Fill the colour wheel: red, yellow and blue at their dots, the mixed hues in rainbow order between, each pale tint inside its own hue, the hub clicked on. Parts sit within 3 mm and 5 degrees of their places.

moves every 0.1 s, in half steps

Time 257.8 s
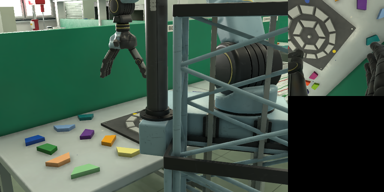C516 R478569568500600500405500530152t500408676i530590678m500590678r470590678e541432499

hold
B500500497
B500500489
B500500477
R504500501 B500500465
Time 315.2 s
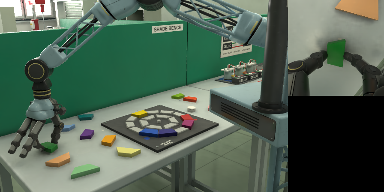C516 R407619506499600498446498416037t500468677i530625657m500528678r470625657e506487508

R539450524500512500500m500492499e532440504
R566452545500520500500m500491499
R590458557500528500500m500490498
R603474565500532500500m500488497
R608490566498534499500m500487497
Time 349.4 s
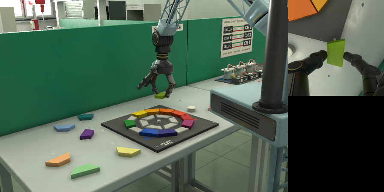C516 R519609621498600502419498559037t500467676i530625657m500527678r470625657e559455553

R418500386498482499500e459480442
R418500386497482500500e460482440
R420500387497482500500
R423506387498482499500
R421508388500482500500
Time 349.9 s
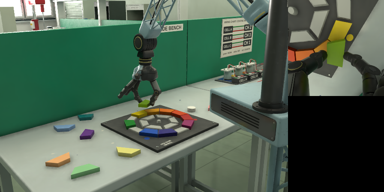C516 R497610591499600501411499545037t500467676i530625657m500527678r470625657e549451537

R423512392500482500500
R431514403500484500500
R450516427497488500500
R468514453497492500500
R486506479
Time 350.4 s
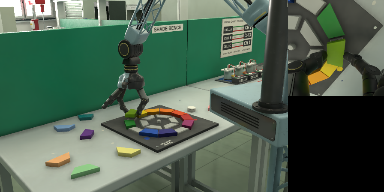C516 R484613572499600500406499534037t500467676i530625657m500527678r470625657e540452527

R493502492
R500500500
hold
hold
hold
R500506503
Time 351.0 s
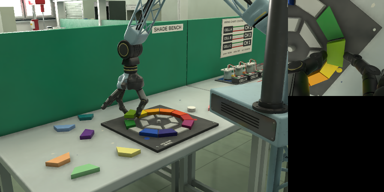C516 R483613571499600500406499534037t500467676i530625657m500527678r470625657e540452527

R501514506498498499500
R500518503
R499518502498500499500
R500514500
R502512501
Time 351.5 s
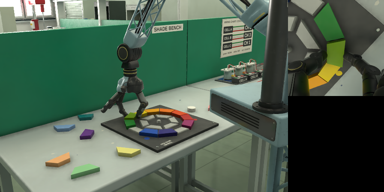C516 R483617571500600499406500534037t500467676i530625657m500527678r470625657e538455529

hold
hold
R501500498
hold
hold
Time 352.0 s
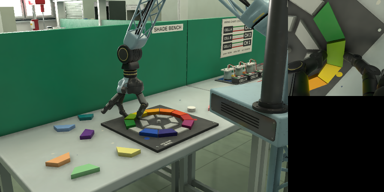C516 R483618571500600499406500534037t500467676i530625657m500527678r470625657e538455530

hold
Rt500503499m500498500
Rt500499500m500499500
Rm500501500
R500498500
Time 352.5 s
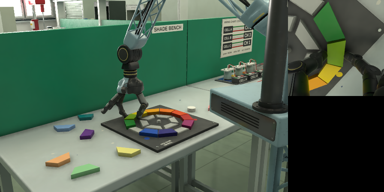C516 R483618571500600499406500534039t500467676i530625657m500530679r470625657e538455530

Rt500498500m500500499
Rt500497500m500500499
R500498500t500493500m500505499
R502494501t500489500m500510500
R503482500t500488500m500509500
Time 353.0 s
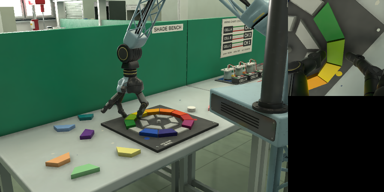C516 R483617571500600499406500534051t500461676i530625657m500536678r470625657e538455529

R500470497t500489499m500505500
R479462484500496500500t500496500
R457460468502494501500t500503500
R428474443503490500500
R404488425502486501500t500504500e457514448
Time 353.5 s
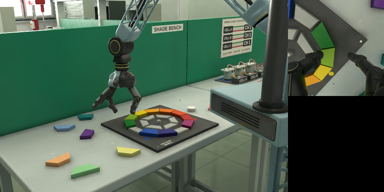C516 R472609562499600500404499528058t500457676i530625657m500539678r470625657e538452523

R387502415502484501500
R385510413502484501500
R391516418500486503500
R402520424500486503500
R424520441500490503500
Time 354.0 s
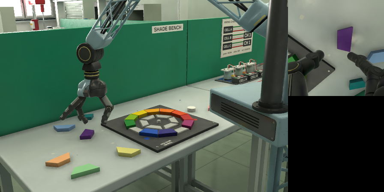C516 R443613541499600500401499515057t500459676i530625657m500539678r470625657e523461511

R451518458500492503500
R479510482
hold
R499498502
hold
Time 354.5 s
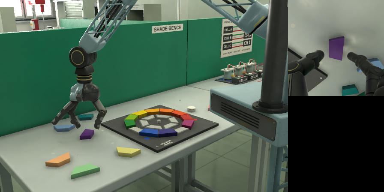C516 R439614537497600500401497512057t500459676i530625657m500539678r470625657e520465508

R500502500
R502518501
R502534501
R500538500
R500530500
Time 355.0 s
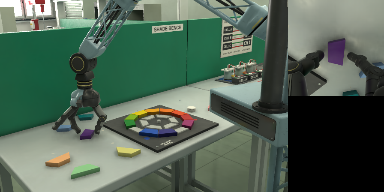C516 R439621537498600500401498513057t500459676i530625657m500539678r470625657e517468509

R502516501
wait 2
Rt500501500
Rm500491500
Rt500513500m500492501
Rt500514500m500492501
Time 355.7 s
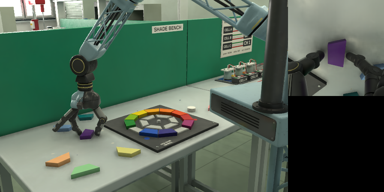C516 R439622537498600500401498513049t500461676i530625657m500533678r470625657e517470510

Rm500492500
Rm500493499
R498502499m500489498
Rm500488497
Rm500487496
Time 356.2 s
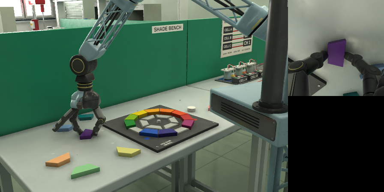C516 R439622537498600500401498513038t500469677i530625657m500529679r470625657e517470510

R501502498
Rm500487496
hold
hold
R501486498
R506468499500496500500
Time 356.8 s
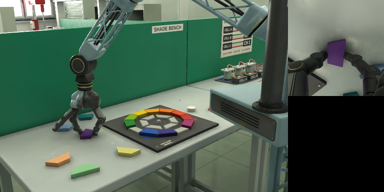C516 R439621537498600500401498512037t500468677i530625657m500528678r470625657e517469510

R523452500502482501500
R550450500500466500500m500494500
R586454499500440500500m500491499
R614462498500418500500
R631478496501408498500m500489498e583436540
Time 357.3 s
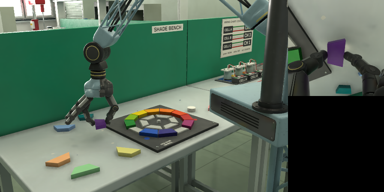C516 R452611537497600500402497478038t500468677i530625657m500529679r470625657e532454515

R635492497501404496500m500487496e578448539
R636500495501402496500e578456543
R637500498500402497500e579458542
R640500497500402497500e578462539
R638502496500402497500
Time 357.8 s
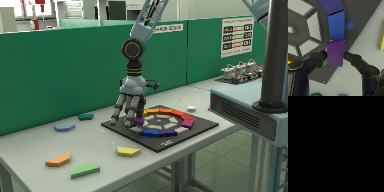C516 R488609536498600499457499410037t500467677i530625657m500527679r470625657e553441525

R637506498501404498500
R637510498501404498500
R630514497501410498500
R617516498501418498500
R587516498500438497500
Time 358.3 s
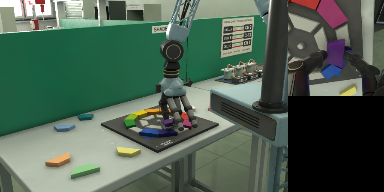C516 R524611535499600500542501409037t500467677i530625657m500527679r470625657e571435532

R558514496500460497500
R528508499500480497500
R510502500
R502500501500502500500
hold
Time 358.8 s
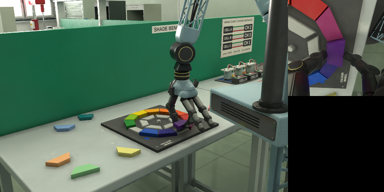C516 R535613535500600500565500424037t500467677i530625657m500527679r470625657e573435534

R498500499
R498500499
R497506498501500498500
R494512495
R494518498501502498500
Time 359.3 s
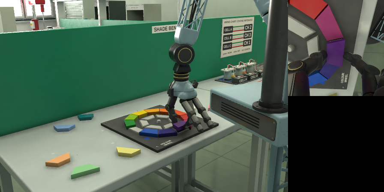C516 R534615534500600500564500424037t500467677i530625657m500527679r470625657e571435533

R498518499
R500518500
R500516500
R500510500
hold
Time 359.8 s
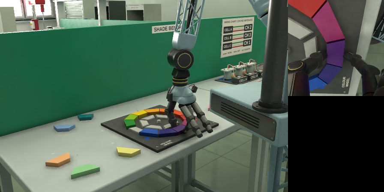C516 R534619534501600501564500423037t500467677i530625657m500527679r470625657e565438533

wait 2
Rt500505499m500498499
Rt500502500m500499500
Rt500499500m500499500
Rm500499500
R500498500t500498500m500500499
Rm500501500
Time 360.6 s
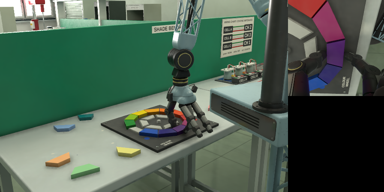C516 R534619534501600501564500423040t500465677i530625657m500529679r470625657e565438533

R500498500t500497500m500503500
R500494500t500494499m500508499
R502482501t500493499m500509499
R499470502t500495499
R480462507499504502500t500498499
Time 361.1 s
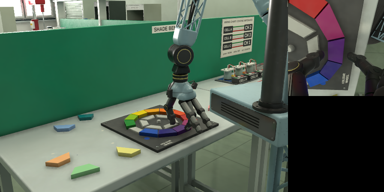C516 R533614534501600501564500423056t500459676i530625657m500538678r470625657e570436533

R454462518499508502500
R419472534496514502500
R392484547494518505500
R378492553492522507500e477538548
R373496552495524506500e463542542
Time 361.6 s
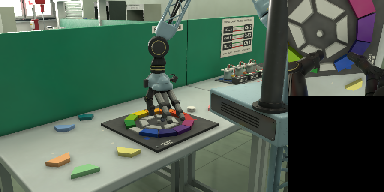C516 R508608545497600497550498414057t500459676i530625657m500539678r470625657e572440542

R372500551495524506500e459548542
R372502554494522508500e457550540
R374500555496522509500e455550536
R372498554498524509500
R373500552498524509500
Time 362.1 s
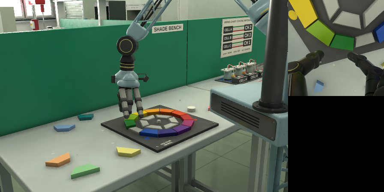C516 R477608558492599494533497406057t500459676i530625657m500539678r470625657e560453552

R372502554497522510500
R372502554497522510500
R375502553498524509500
R381504548498522509500
R391506545500520510500
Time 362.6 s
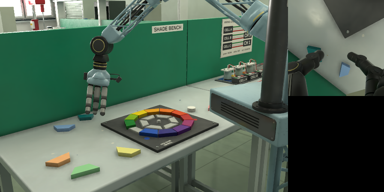C516 R440609572483598492511494401057t500459676i530625657m500539678r470625657e545471558

R418506536501516508500t500501500
R446506522501510506500
R474502511
hold
hold
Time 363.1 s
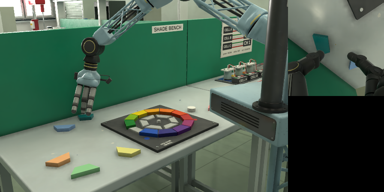C516 R430610577480598494505494400056t500459676i530625657m500539678r470625657e538479558

hold
R499520502
R499540502
R499542502
R500528500
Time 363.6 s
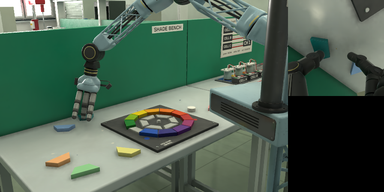C516 R429617577480598494505495400056t500459676i530625657m500539678r470625657e536483559

R501516498
R503510500
R513506502
R525506504t500499500
R537506508
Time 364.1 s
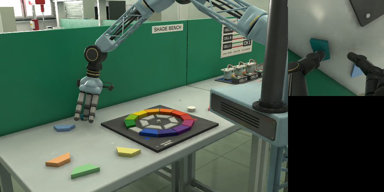C516 R432618577479598495505496400055t500460675i530625657m500539678r470625657e537482560

R541506508
R544504508t500498501
R544504508
R540506507
R532504507
